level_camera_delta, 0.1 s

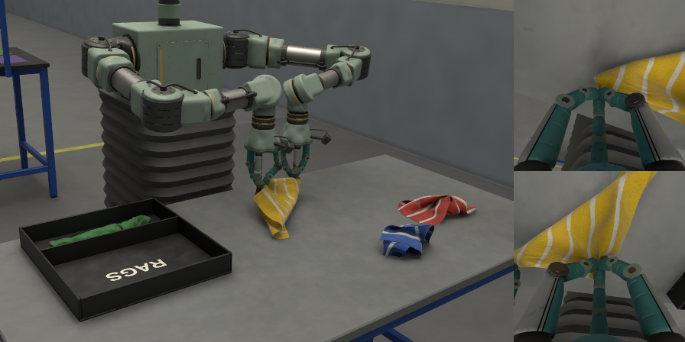R 33 566 1482, 0 100 0, -96 0 -29, 1, tips 0 -10 145, 6 2 146, -7 4 146. L 129 587 1619, 0 100 0, 7 0 -100, 0, tips 0 7 146, 6 -6 147, -6 -4 147. Base. Camera 655, 1 34 94, 100 -4 0

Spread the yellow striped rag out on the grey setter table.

R486469495499500499524t500521487i471485475m530483474 L491461492499502498533t500475483i470519473m530518473 B500500500
